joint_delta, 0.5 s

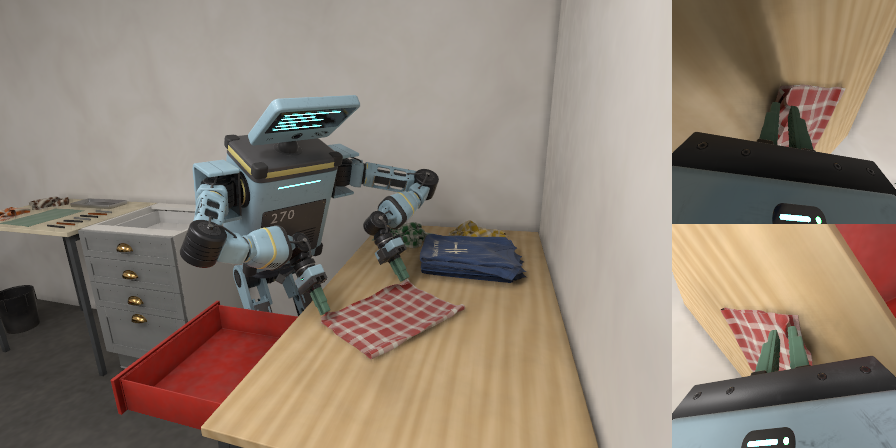R joints 103 34 -113 131 26 -86 19, 435 -122 858, 64 0 -77, -77 0 -64, 14. L joints 98 53 -108 136 21 -79 7, 435 210 861, 63 1 -77, 77 0 63, 14. Torso joints 439. Base. Camera 1352 -737 1448, -77 57 -29, 60 80 -5

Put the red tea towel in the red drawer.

R515498500529514477514500 L516507496531510481507500 B500500500
